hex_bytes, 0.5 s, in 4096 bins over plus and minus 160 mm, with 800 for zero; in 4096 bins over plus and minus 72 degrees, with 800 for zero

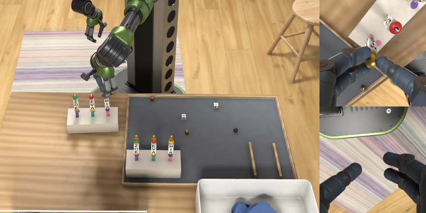R -288 1461 1844, -1 100 0, -62 0 -78, 27, tips 0 -23 145, 12 22 147, -12 22 147. L -162 1114 1115, 0 100 1, -64 -1 77, 6, tips 0 12 145, 12 -10 147, -12 -10 146. Base. Camera 2102, 2 73 68, 100 -2 0

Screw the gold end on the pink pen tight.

800800800800800800C8B80080080080080080080080080081B7E18028077FE212EC58008108038007F08028007E4804800800800
